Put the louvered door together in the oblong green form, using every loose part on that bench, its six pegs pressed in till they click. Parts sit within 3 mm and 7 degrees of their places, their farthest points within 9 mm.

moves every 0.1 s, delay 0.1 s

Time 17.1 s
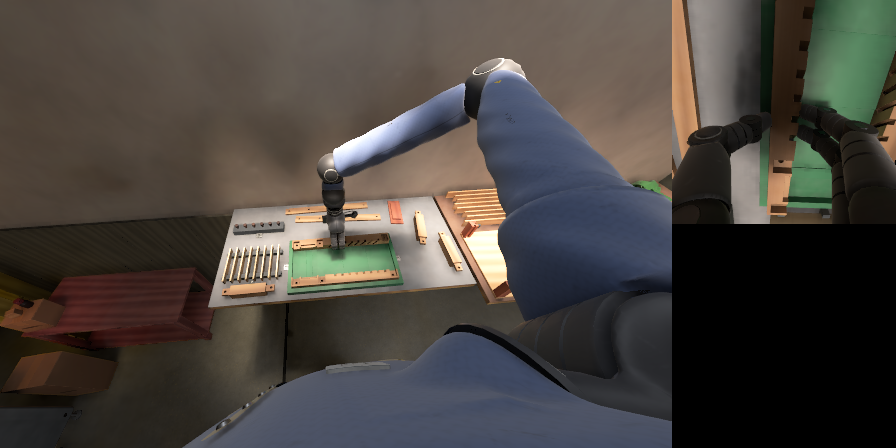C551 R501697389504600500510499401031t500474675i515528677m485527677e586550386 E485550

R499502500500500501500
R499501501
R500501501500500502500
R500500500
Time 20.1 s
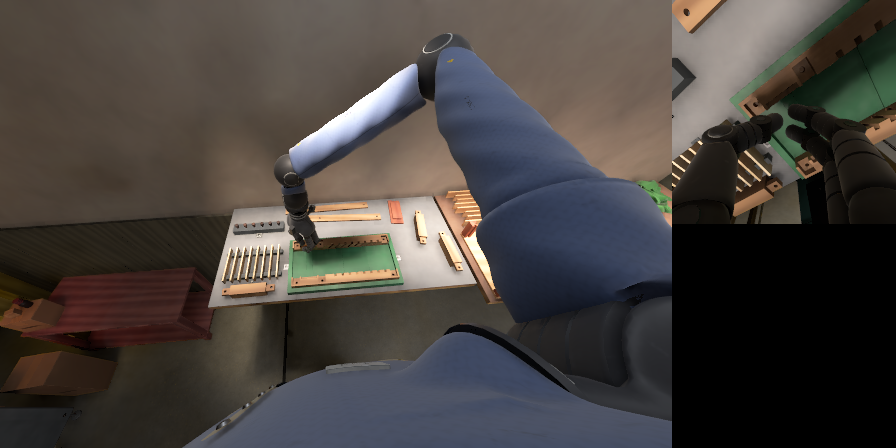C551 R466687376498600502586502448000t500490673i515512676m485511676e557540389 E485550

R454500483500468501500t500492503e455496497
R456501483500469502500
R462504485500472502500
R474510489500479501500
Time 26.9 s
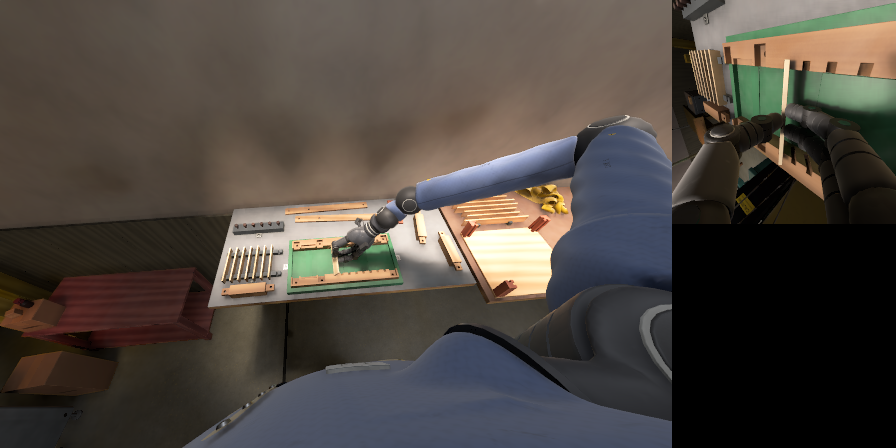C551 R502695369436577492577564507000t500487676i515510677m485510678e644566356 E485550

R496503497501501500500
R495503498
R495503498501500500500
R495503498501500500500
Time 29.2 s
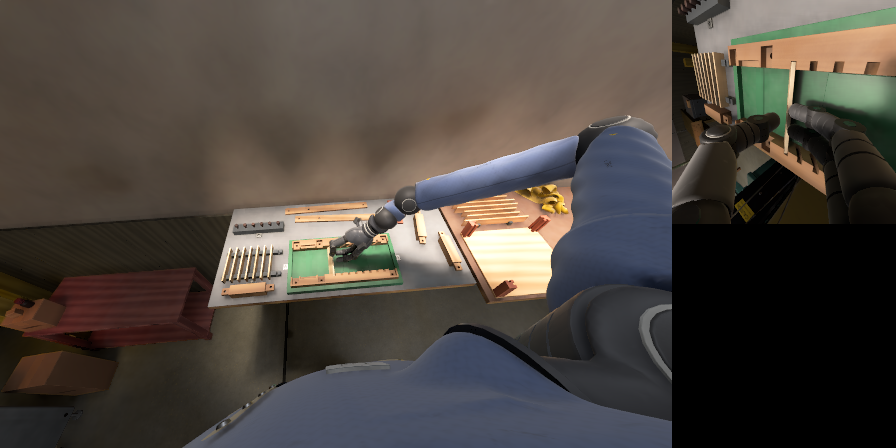C551 R499691369438579496578562507010t500483676i515516678m485516678e642565357 E485550

R446498498501499486500i500501500e439515539
R445498498501500486500e437525534
R450497497501501487500e433516532
R452497497502500487500
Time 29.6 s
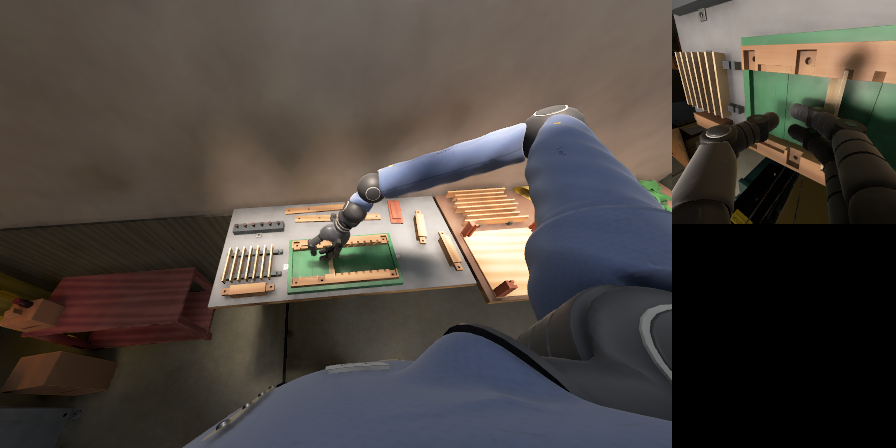C551 R480690368453588496588547508012t500482677i515517678m485517678e619568372 E485550

R453497497502500487500
R452498498502500488500
R452498498501500488500
R454498498501500487500
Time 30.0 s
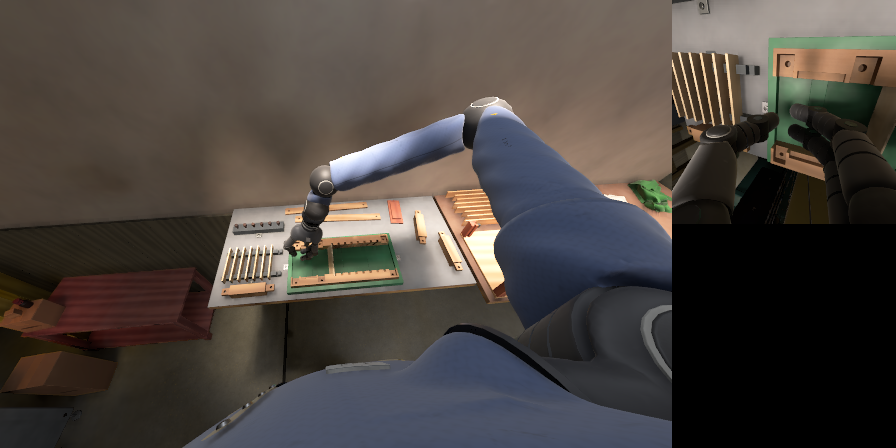C551 R461690368469595498595531509012t500482677i515517678m485517678e586568385 E485550

R453497498502500487500e415487510
R454499497502500488500e417488504
R456500497502500489500
R468504497501500491500
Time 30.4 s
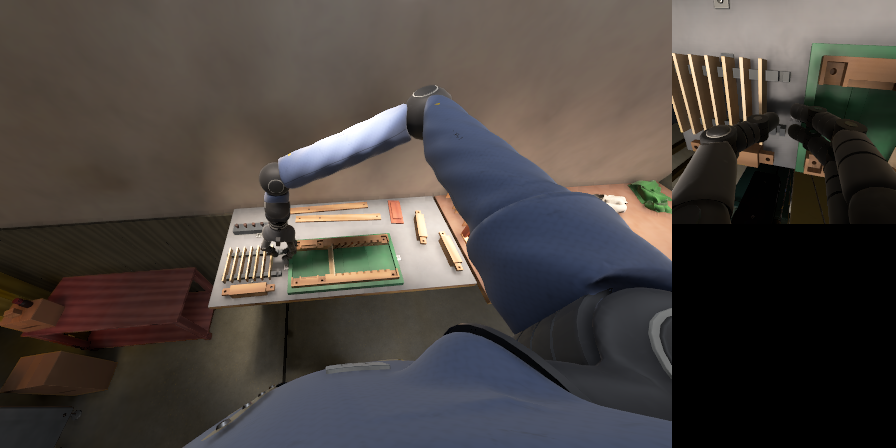C551 R442690367485599499598515509012t500482677i515517678m485517678e552563389 E485550

R482507498501501495500
R493505499501501498500
hold
hold
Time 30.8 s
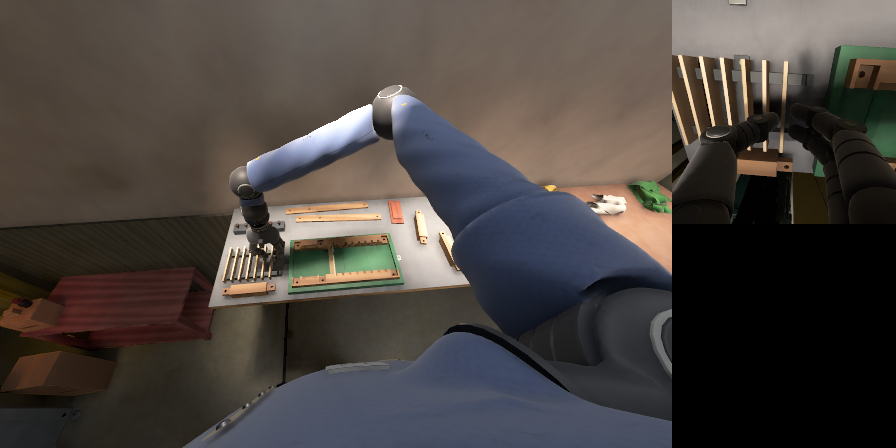C551 R434692367494600500599506509012t500482677i515517678m485517678e536563388 E485550

hold
hold
hold
R498500499
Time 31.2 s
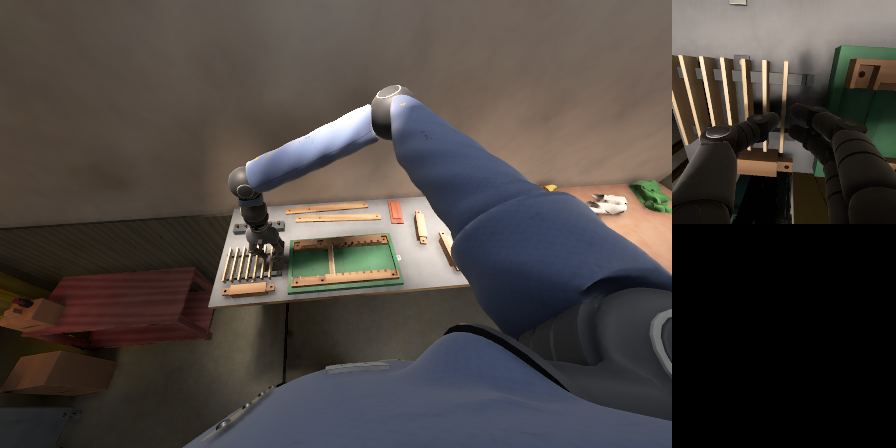C551 R434692367494600500599506509012t500482677i515517678m485517678e535563388 E485550

hold
hold
hold
R500504498
R500509498
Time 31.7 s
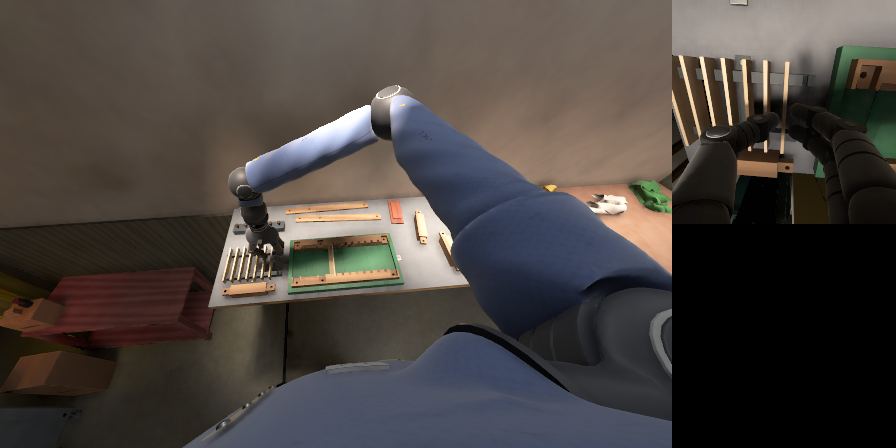C551 R433693367494600500599506509012t500482677i515517678m485517678e535563388 E485550

R500511498
R499509499
R500508499
R500507499
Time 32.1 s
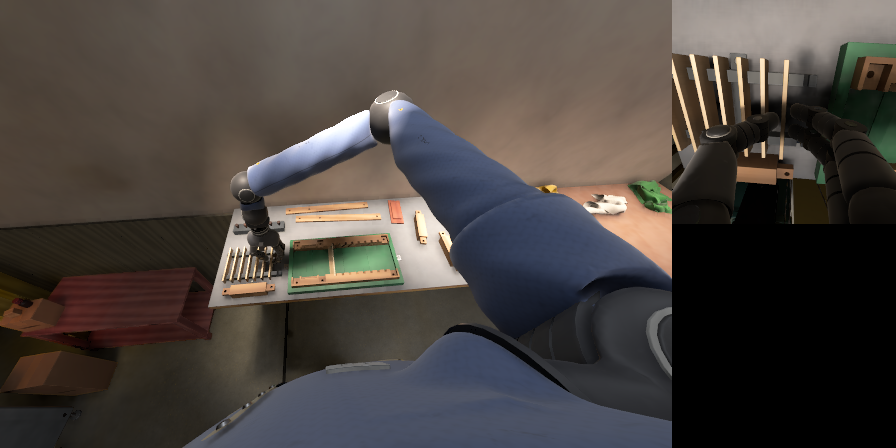C551 R434697367494600500599506509012t500482677i515517678m485517678e534566387 E485550

R500504499
hold
hold
hold
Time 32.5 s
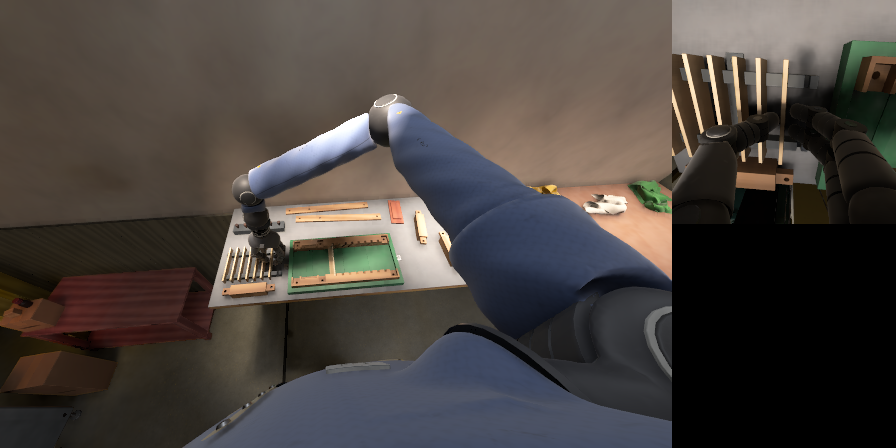C551 R434699367494600500599506509012t500482677i515517678m485517678e534568387 E485550

hold
hold
R500499498
hold
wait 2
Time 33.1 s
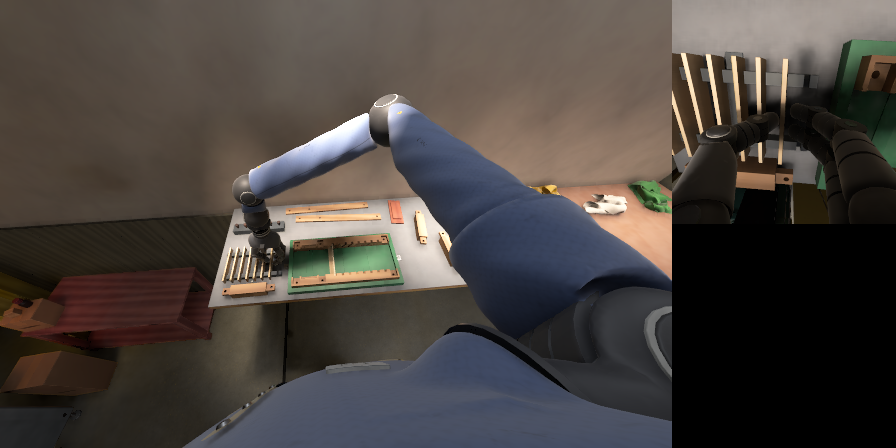C551 R434699367494600500599506509012t500482677i515517678m485517678e534568387 E485550

Rt500505500i500496500m500495500
hold
Rt500505500i500496500m500495500
Ri500496500m500495500
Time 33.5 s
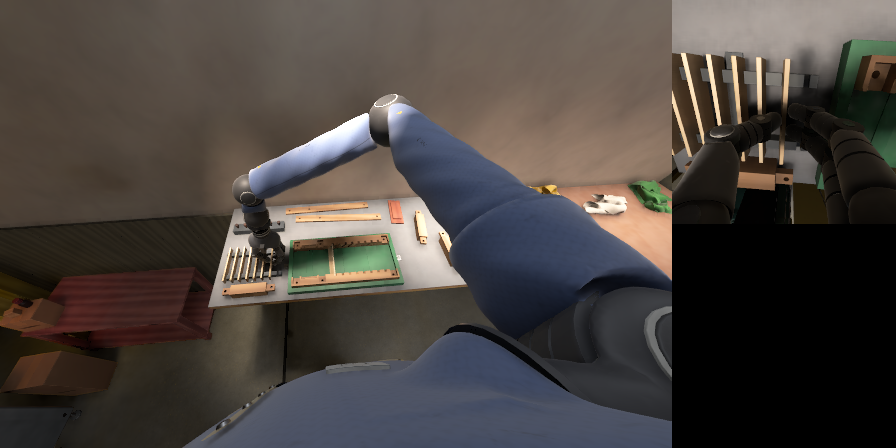C551 R434699367494600500599506509005t500486677i515514678m485513678e534568387 E485550

Rt500500499i500496501m500499500
Rt500502499i500500499m500498499
Rt500512495i500494497m500492496
Rt500521491i500488494m500485494
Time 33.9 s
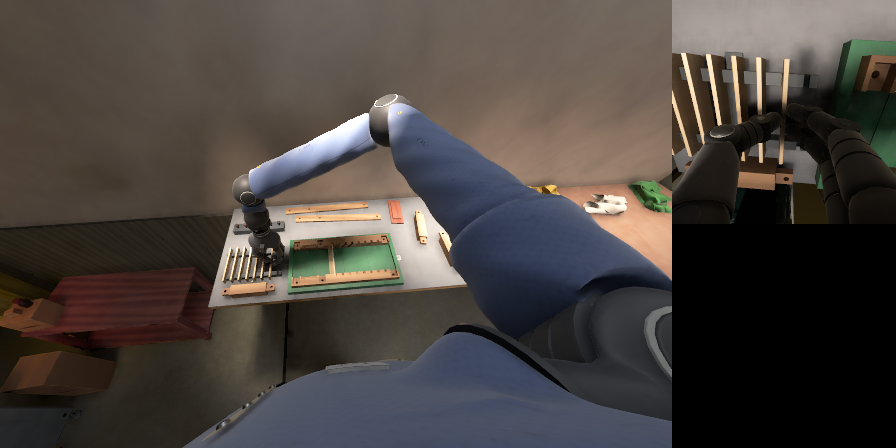C551 R434699367494600500599506509003t500486677i515512678m485512678e534568387 E485550

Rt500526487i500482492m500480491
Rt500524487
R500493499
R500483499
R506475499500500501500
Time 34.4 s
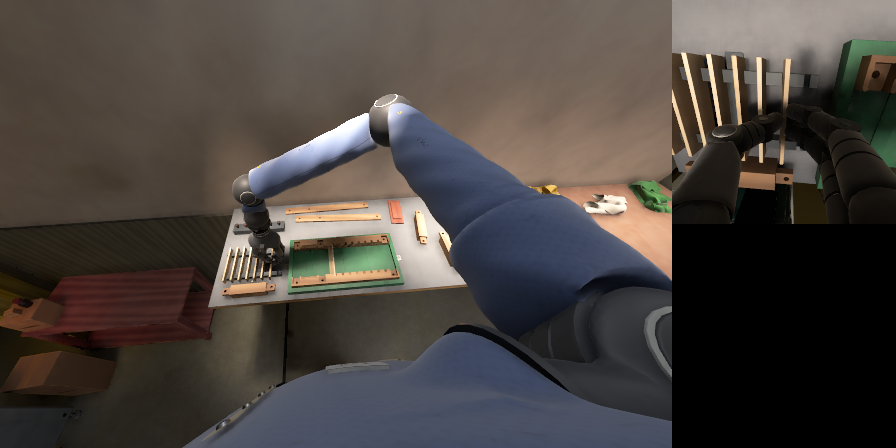C551 R434698367494600500599506509000t500489676i515511677m485511678e535567387 E485550

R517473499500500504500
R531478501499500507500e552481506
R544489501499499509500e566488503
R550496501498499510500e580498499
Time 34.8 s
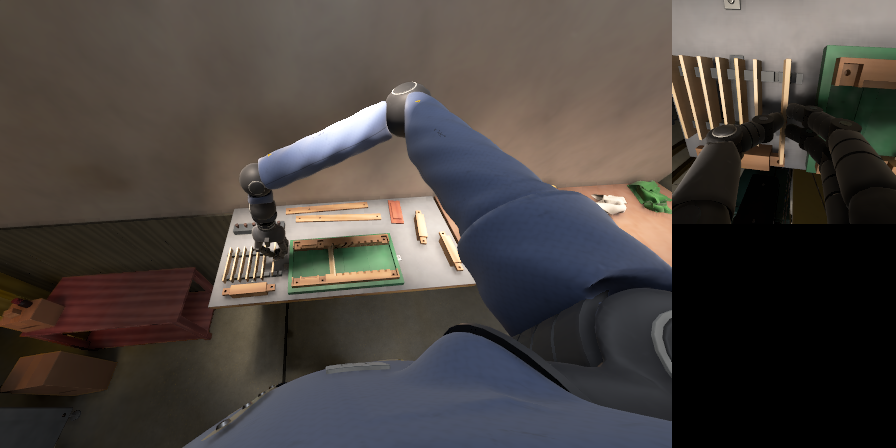C551 R441689367489599500599511509000t500489676i515511677m485511678e547560389 E485550

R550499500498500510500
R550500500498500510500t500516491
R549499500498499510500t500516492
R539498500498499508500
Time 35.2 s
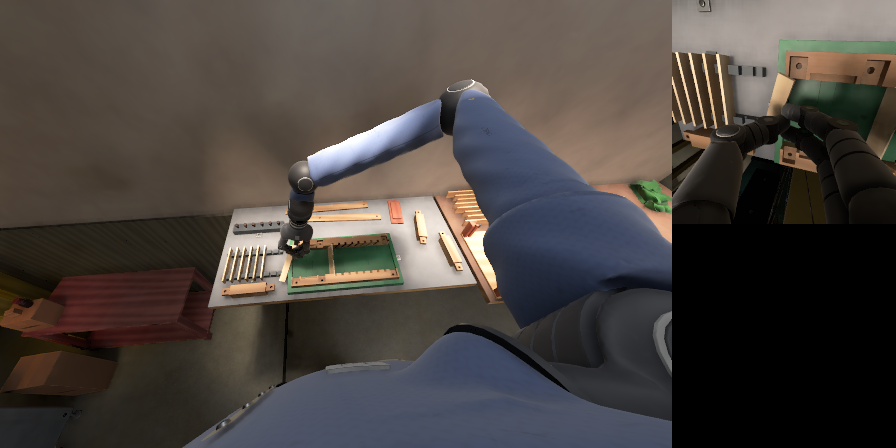C551 R461688368475597498596525509000t500497673i515506675m485505676e580561387 E485550

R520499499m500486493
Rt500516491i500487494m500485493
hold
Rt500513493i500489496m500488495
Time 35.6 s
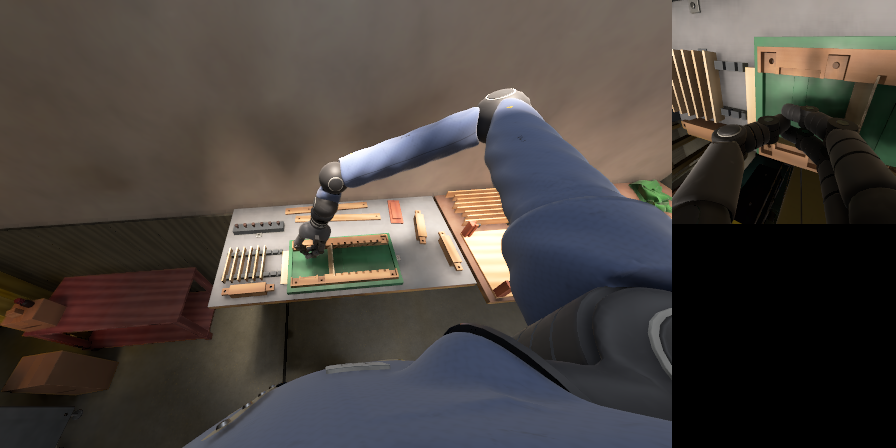C551 R470688368468595497594532509000t500497673i515506675m485505676e596563383 E485550

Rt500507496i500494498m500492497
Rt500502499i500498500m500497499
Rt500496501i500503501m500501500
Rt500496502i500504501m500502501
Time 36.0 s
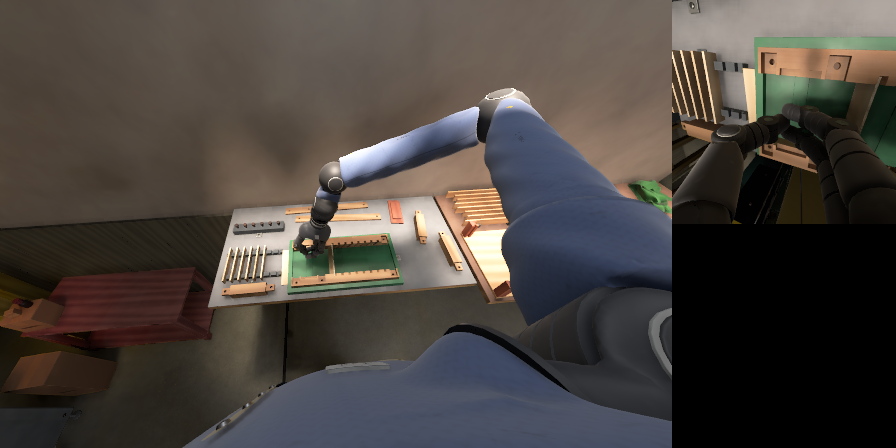C551 R471688368468595496594532509000t500496674i515506676m485506677e597563383 E485550

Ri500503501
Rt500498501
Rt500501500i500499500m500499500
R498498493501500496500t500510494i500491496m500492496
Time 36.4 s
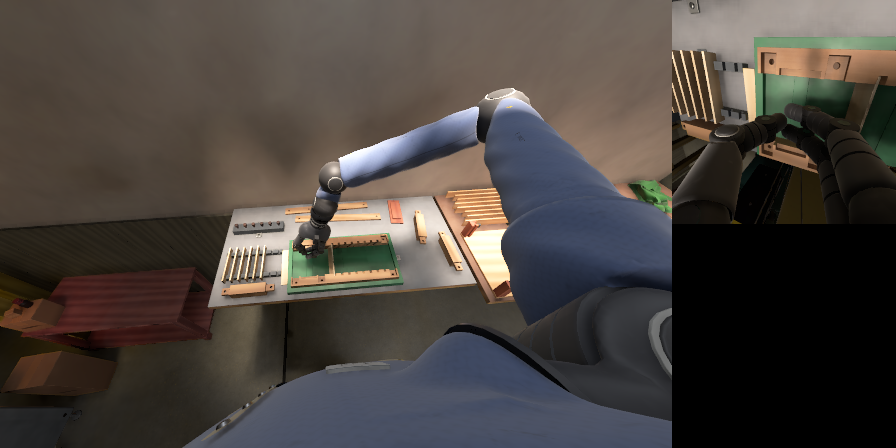C551 R471688368468595496594532509000t500492675i515510677m485507678e597563383 E485550

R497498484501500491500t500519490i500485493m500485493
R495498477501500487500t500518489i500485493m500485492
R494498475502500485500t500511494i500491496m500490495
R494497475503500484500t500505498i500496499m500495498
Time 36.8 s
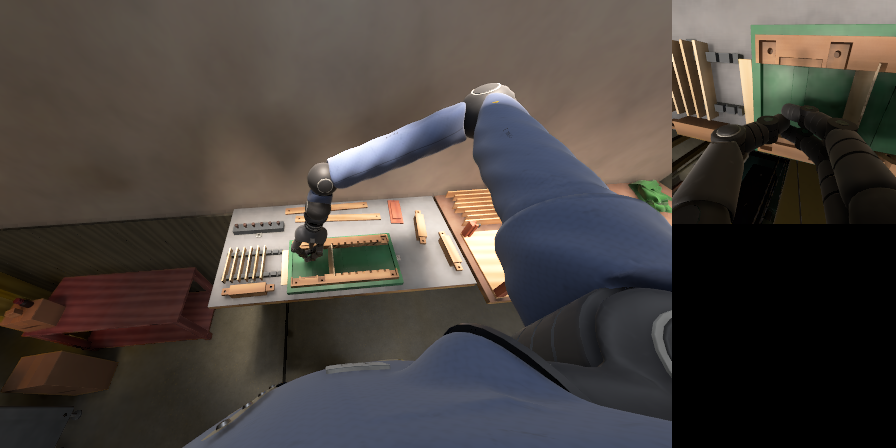C551 R470688363478597497597523509000t500496673i515506676m485505676e586561386 E485550

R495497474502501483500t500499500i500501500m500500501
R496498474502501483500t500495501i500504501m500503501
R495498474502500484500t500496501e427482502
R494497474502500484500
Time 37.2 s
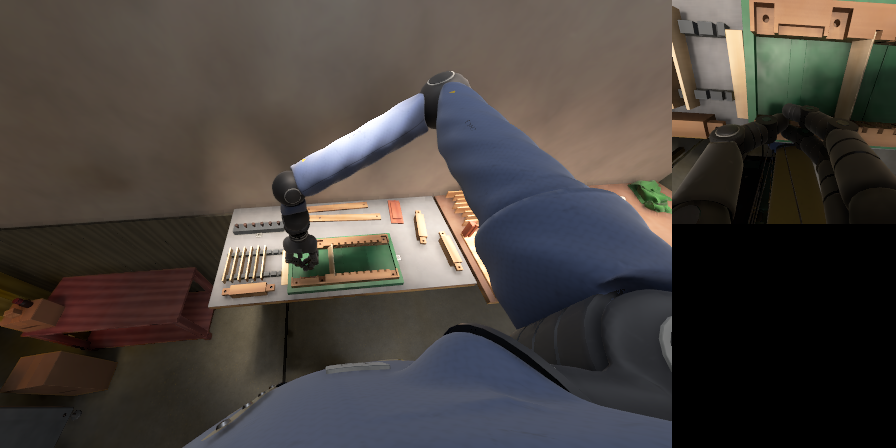C551 R469687353499600500600501509000t500494674i515507676m485506677e560556390 E485550

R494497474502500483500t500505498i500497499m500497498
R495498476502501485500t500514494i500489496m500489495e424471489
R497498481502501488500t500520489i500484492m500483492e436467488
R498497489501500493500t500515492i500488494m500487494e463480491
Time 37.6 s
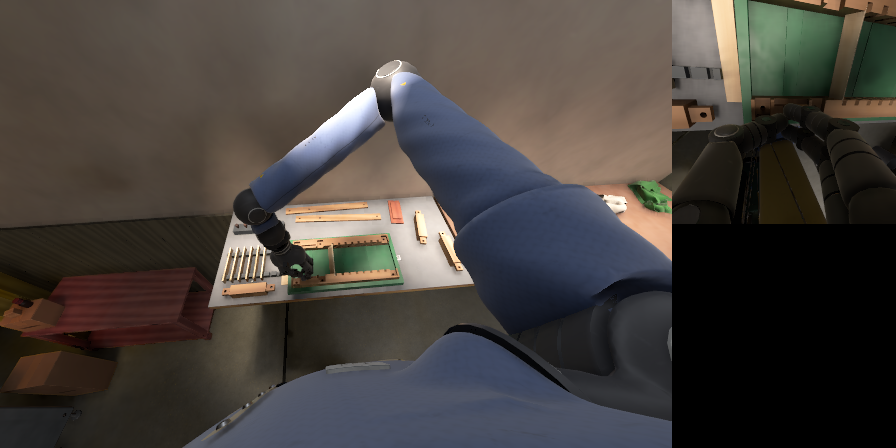C551 R468687342521598502597479508000t500495673i515507676m485506676e529548387 E485550

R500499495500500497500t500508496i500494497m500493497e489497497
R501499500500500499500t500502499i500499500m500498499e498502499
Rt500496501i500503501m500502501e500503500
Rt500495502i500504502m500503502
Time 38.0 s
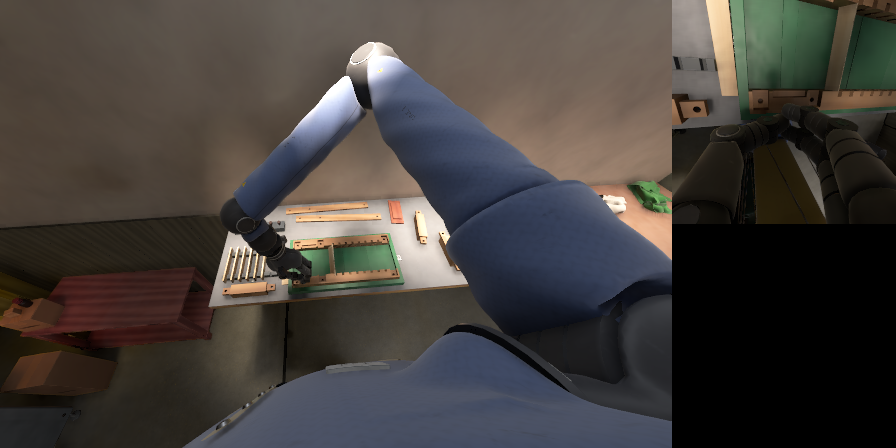C551 R468686341527596503596473508000t500496673i515506676m485506676e520543386 E485550

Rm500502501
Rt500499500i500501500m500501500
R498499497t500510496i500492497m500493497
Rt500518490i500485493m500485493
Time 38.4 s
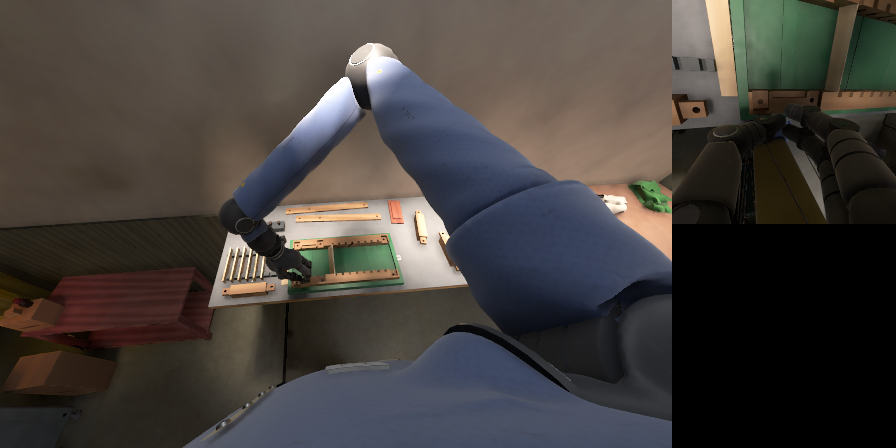C551 R468687340527596503596473508000t500491675i515510677m485508677e519543385 E485550

Rt500519490i500485493m500484492
Rt500511494i500491496m500490495
Rt500505498i500497499m500495498
Rt500501500i500499500m500499500
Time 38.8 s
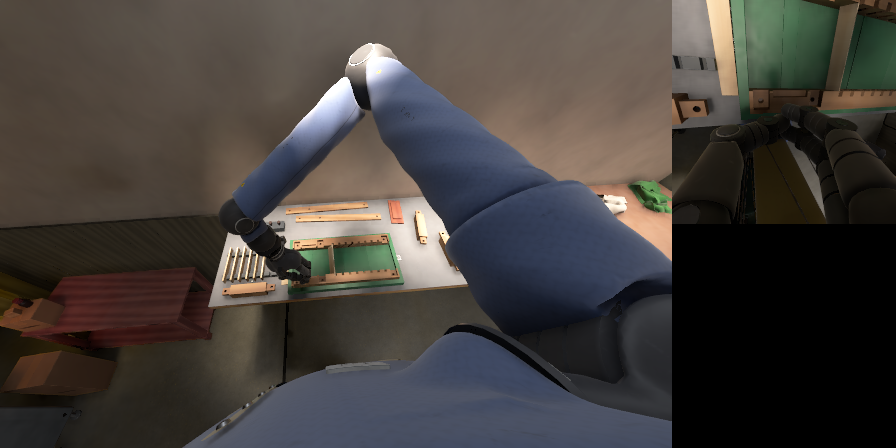C551 R468687340527596503596473508000t500496673i515506676m485505676e519543385 E485550

Rt500487506i500514505m500513505
Rt500460511i500535510m500542510
Rt500431508i500559507m500567506
Rt500430498i500561500m500568497
Rt500457493i500542495
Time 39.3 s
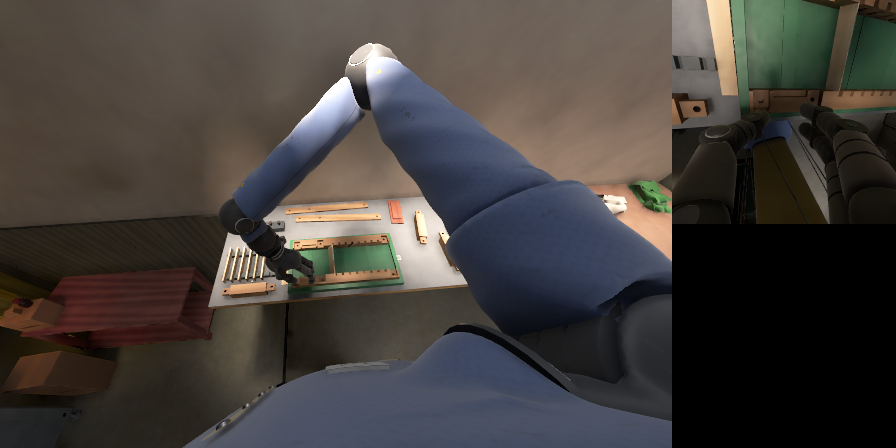C551 R468687340527596503596473508065t500456685i515541686m485545687e519543385 E485550

Rt500477492i500526493m500521493
Ri500515495m500508496
hold
R499501499t500505500i500498498m500496499
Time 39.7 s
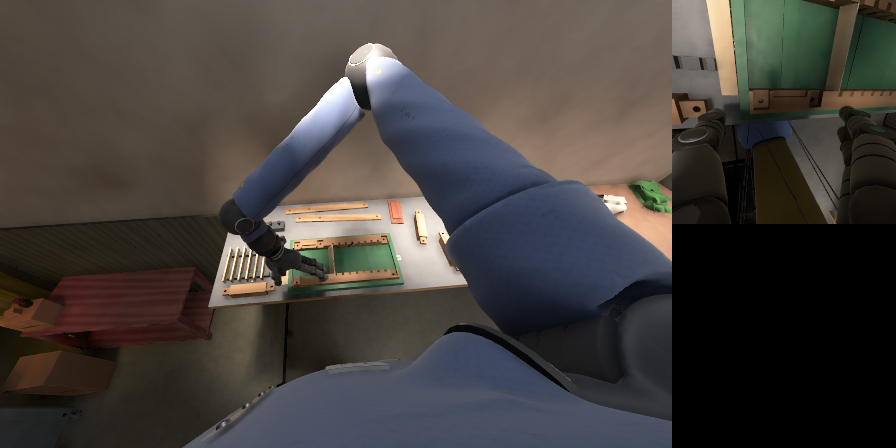C551 R468687340527596503596473508152t500409677i515586680m485589679e519543385 E485550

R498509500t500512500i500489499m500488500
R498517500t500512500
R498520499t500505500i500502500m500501500
R498518499t500506502i500497501m500497501
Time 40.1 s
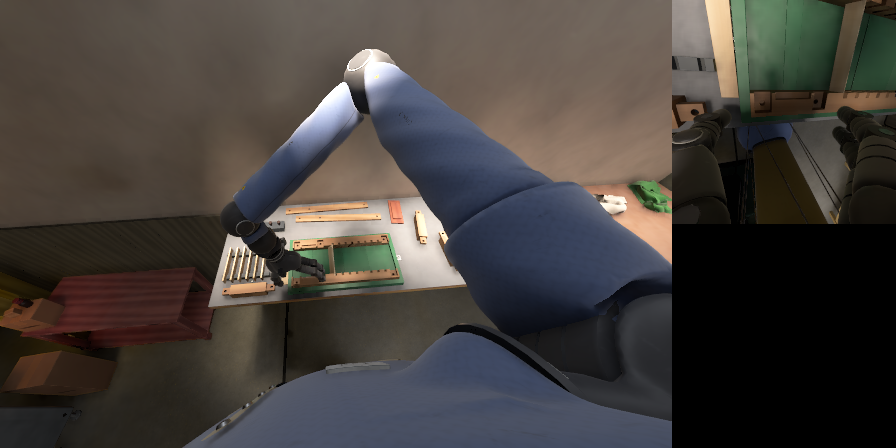C551 R468690341527596503596473508137t500419677i515579679m485579679e518546385 E485550

R498515499500500501500t500499499i500496499m500497499
R499511499t500501499i500497499m500498499
Rt500501499i500498499m500498499
Rt500505501i500496501m500496501
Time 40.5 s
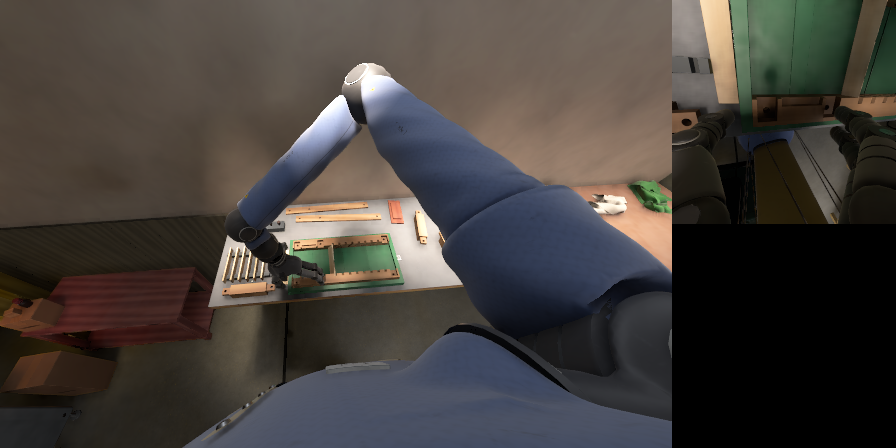C551 R467697341526596503596473508133t500421677i515577678m485577679e518552385 E485550

R499499499t500499500i500499500m500500499
Rt500502500i500497500m500497500
Rt500498499i500501499m500501499
Rt500500499m500500499
R500499499m500501500
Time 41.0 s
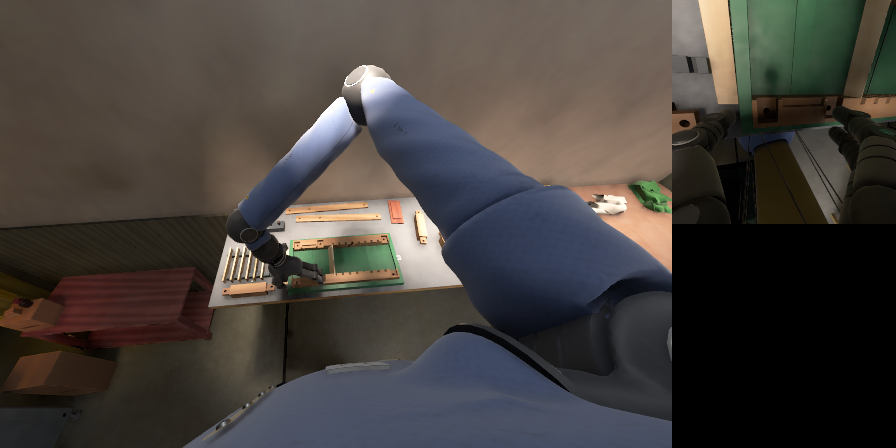C551 R467698341526596503596474508129t500423677i515574678m485575678e518552385 E485550

R501499499
hold
hold
hold
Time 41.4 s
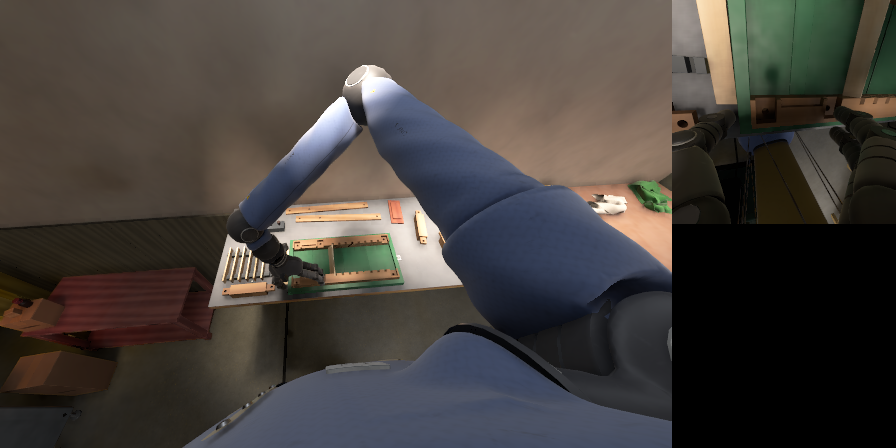C551 R468698341526596503596474508130t500424676i515576678m485576678e518552385 E485550

R498499504
R498499508
R499499511
R499499510
R498499510
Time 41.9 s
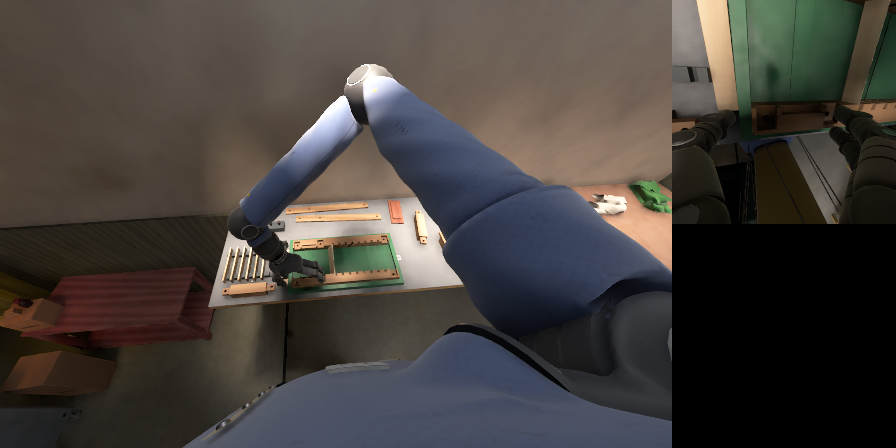C551 R467698344526596503596474508130t500423676i515576678m485576678e519552385 E485550

R498499509
R499498505
R500498501500500499500t500499500
R499498501
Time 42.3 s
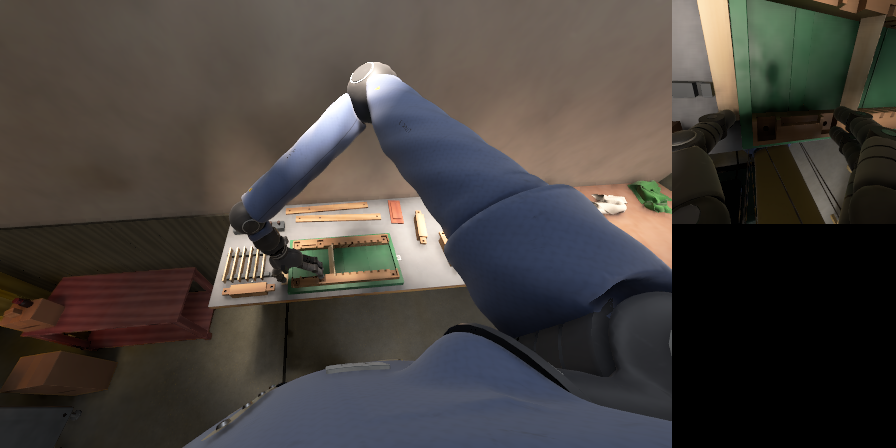C551 R467698348526597503596474508130t500424676i515576678m485576678e521551386 E485550

R499498505
R498498511
R498499515
R498499517e503497502
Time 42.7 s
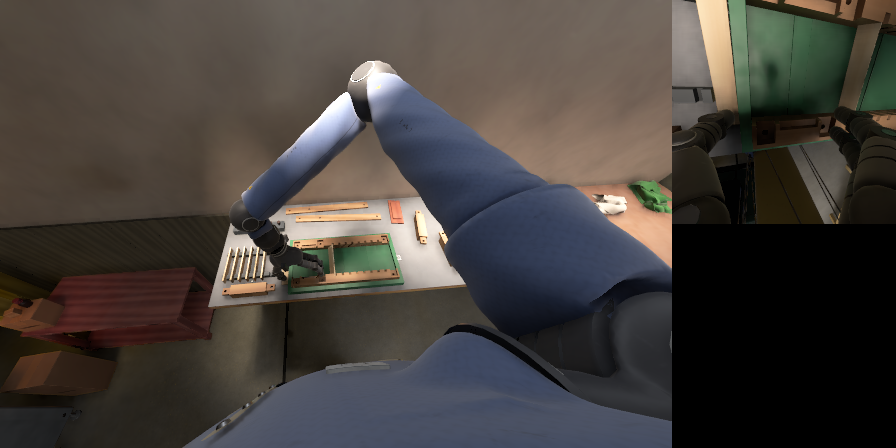C551 R467697350527596503596473509131t500423676i515576678m485576678e521550386 E485550

R499500518e502496500
R498501518t500501501
R496501517
R494501514t500502501
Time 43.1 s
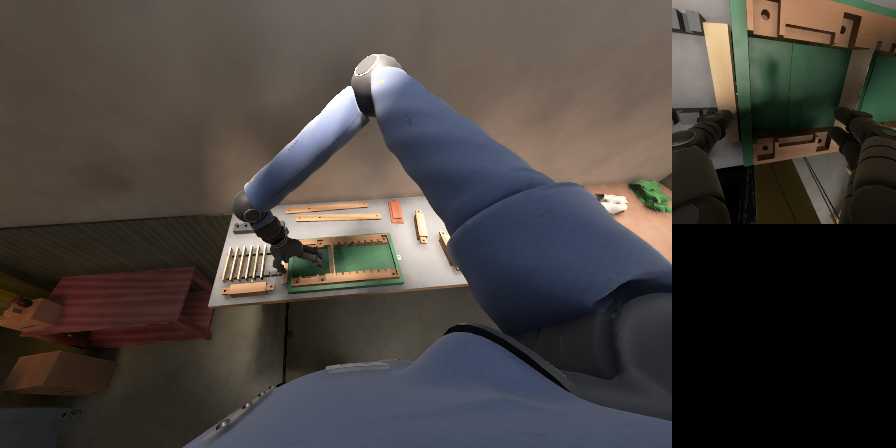C551 R466696358526597502596474509131t500422676i515576678m485576678e523547387 E485550

R492501511
R493501510501501498500
R496500510
R498501510
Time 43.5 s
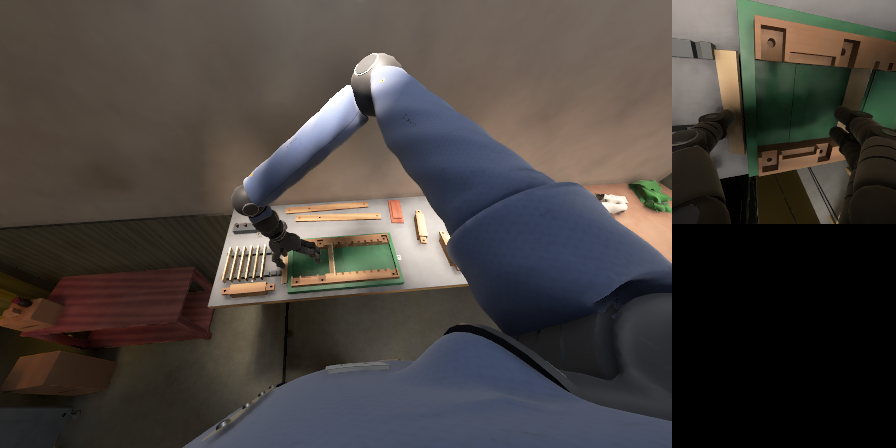C551 R464697363526597502596474509130t500423677i515576678m485576678e522547386 E485550

R499501510
R500501511
R500501513t500501500
R500501513
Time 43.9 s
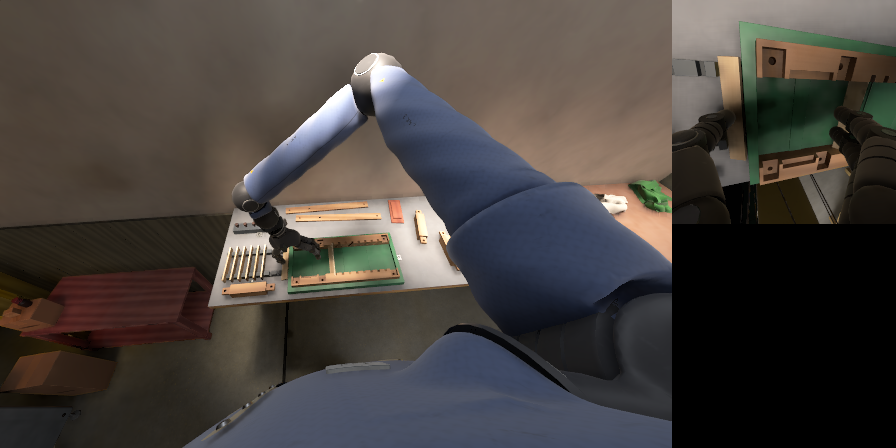C551 R463697368526596503596474509130t500423677i515576678m485576678e523547386 E485550

R500500512
R501495507
R501489503t500502501
R499482506
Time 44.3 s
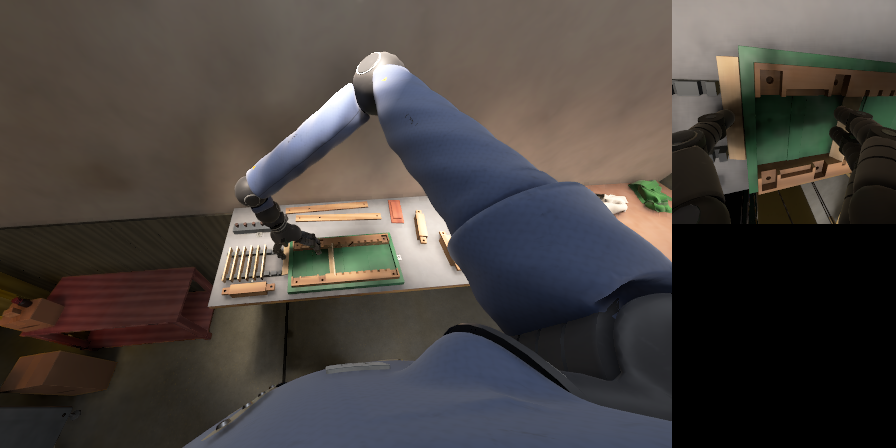C551 R463696373526596503596474509131t500422676i515576678m485576678e524546386 E485550

R497477512t500500499
R497477515t500499499
R498481513t500499500
R499488507
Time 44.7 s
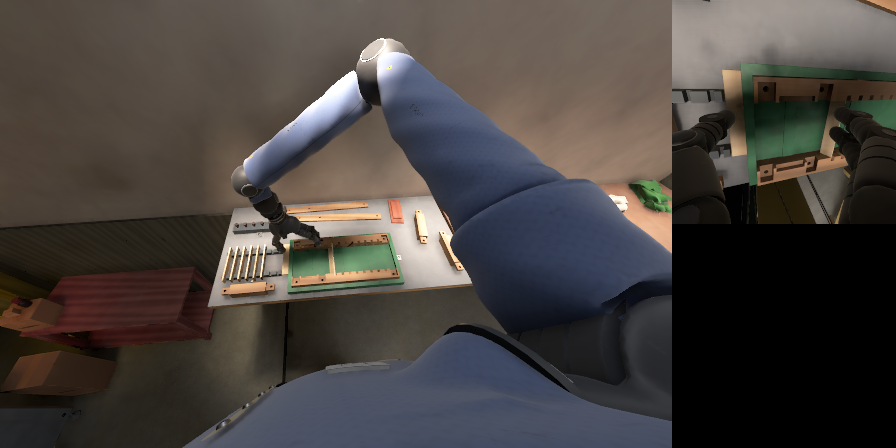C551 R463689378527596503596473508129t500424676i515576678m485576678e526541386 E485550

hold
hold
hold
R501502486e498501500
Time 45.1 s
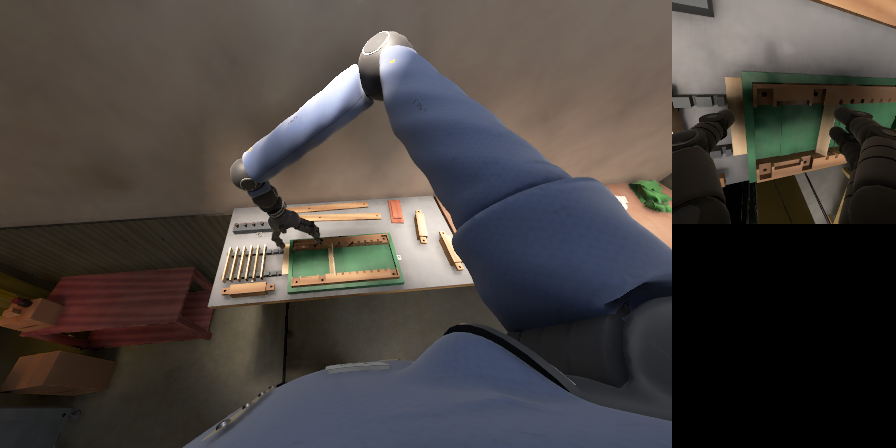C551 R463686380527596503596473508130t500423677i515576678m485576678e526539386 E485550

R503504473
R504506462
R505507458
R505508456
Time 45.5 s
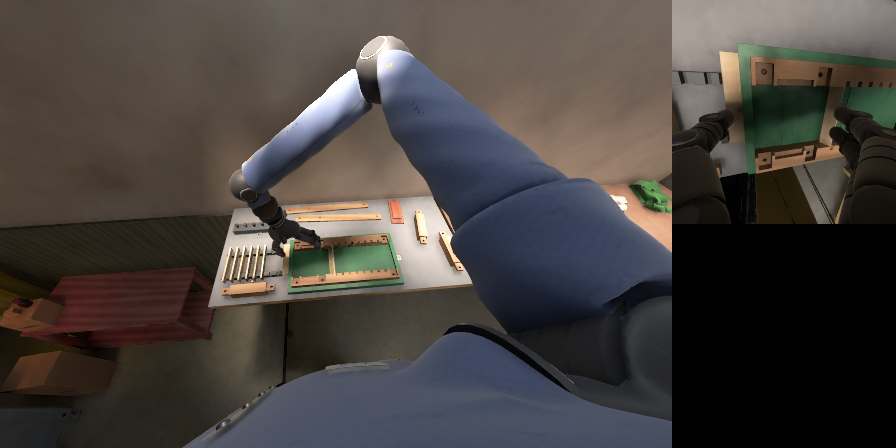C551 R464689369527596503596473508130t500423677i515576678m485576678e525540386 E485550

R505508457
R504510462
R503512469
R501515482e495514500
